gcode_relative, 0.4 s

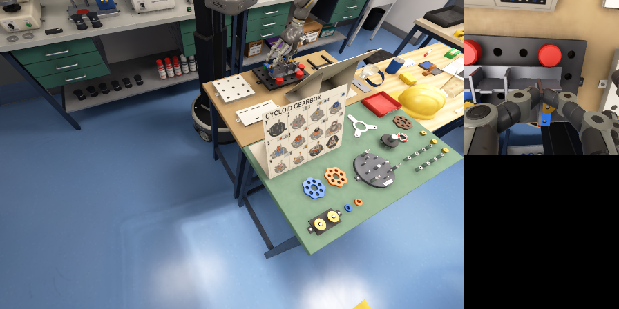R 501 -77 971, -5 -10 -99, -45 -89 11, 0, tips 0 -13 175, 30 94 177, 0 9 177, -30 95 177. Base. Camera 852 -1098 1588, -29 45 -84, 81 59 4

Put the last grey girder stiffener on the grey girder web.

G91 G1 X-0.1 Y0.3 Z-16.7 A0.0 B1.0 C-0.2 S0.0
